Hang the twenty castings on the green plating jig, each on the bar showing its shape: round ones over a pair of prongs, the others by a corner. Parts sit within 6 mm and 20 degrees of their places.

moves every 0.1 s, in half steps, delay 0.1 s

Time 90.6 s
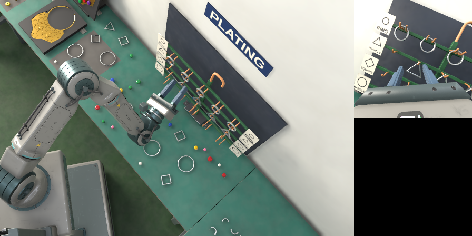C572 R531813380561481577561450438052e451750356

R428514502492496514460
R411520525489494520460
R407524540485492524474
R407528557483490528500
R410530572482488533500
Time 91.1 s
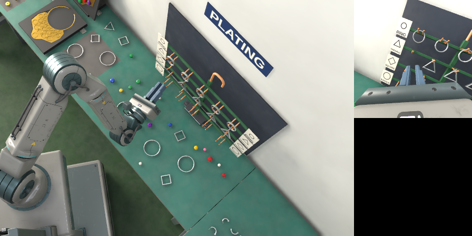C572 R511818384559498580572456446008e437740358

R417532581482488536500
R423532587482490536500
R429532593480492534500e439466493
R433532597480494534500e446474495
R439534597479496536500e458480495
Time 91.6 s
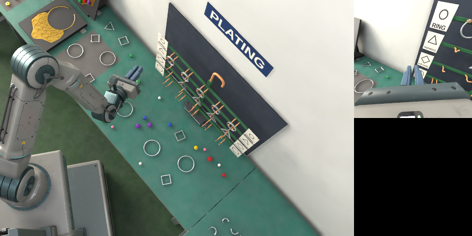C572 R490826407548528583587473459008e421731356

R441536597478500534500
R443536595478502531500
R444536597478506531500
R449538595479508530500
R449540595478510526500
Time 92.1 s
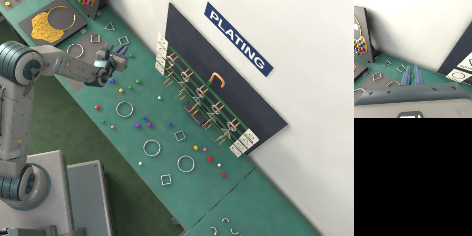C572 R476835433537555575591493460008e415731358

R450544594479512521500
R448544592482514519500
R451548590482516516500
R454552590485516513500
R457556587487514510500
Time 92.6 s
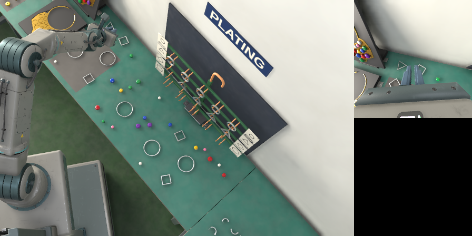C572 R463846457534573559586501450008e411744370

R460558578489512506500
R471552558492510503500
R482542538494508500500
R494524517497506500500
R499512507
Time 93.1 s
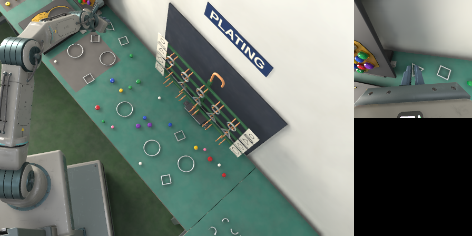C572 R455859473536579550581500441008e405762379

hold
R501500499
hold
hold
R503514500
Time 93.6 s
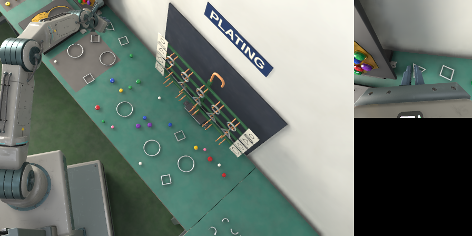C572 R455860473536579550581500441008e405763379

R504530501
R504538501
R503536500
R501524499
R500514500
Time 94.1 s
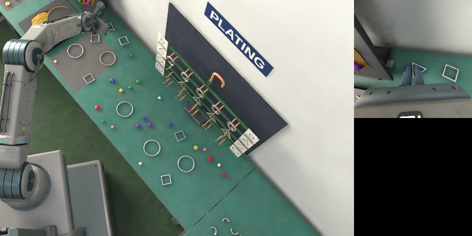C572 R456868473536579550581500441008e405768381

R499504501
hold
hold
R500500500500498500492
hold
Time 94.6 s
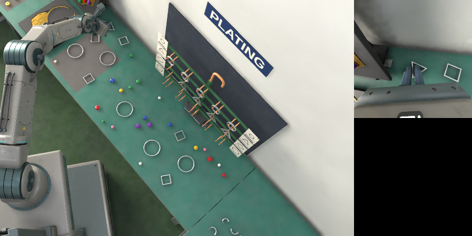C572 R456869474536579550581500441002e405769381

R500500500500500500500
hold
hold
hold
R500488500
R503474497500498500500
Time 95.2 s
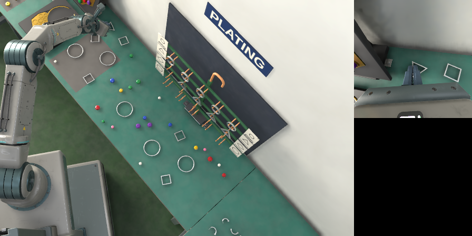C572 R456868474536579550581500441002e405768381

R513464490499490496500
R525464480499480493500
R535462470498470487500
R542462460498466484500
R546464453500466480500
